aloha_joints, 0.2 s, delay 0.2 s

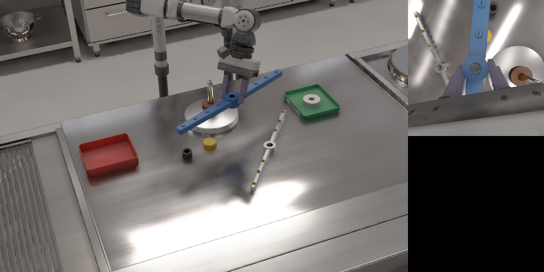R joints 44 108 -87 101 -97 92 94, 805 17 135, 33 -26 -91, -60 -80 1, 42. Torso joints 637. Camera 2325 -223 1152, -80 8 -60, 13 99 -4
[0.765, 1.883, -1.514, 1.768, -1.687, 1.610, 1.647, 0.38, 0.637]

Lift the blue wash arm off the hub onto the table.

[0.719, 1.748, -1.641, 1.721, -1.841, 1.406, 1.425, 0.27, 0.637]
